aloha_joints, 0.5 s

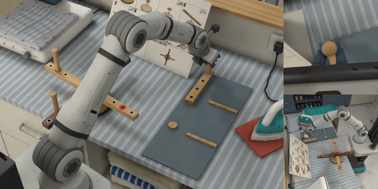R joints 4 42 86 0 22 0, 782 -54 79, 50 -4 -86, -7 -100 0, 18. Torso joints 510. Camera -427 -718 1261, 55 45 -70, 62 -78 -2
[0.074, 0.739, 1.497, -0.003, 0.380, 0.001, 0.16, 0.510]

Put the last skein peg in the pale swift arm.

[0.074, 0.710, 1.490, -0.003, 0.416, 0.000, 0.00, 0.510]
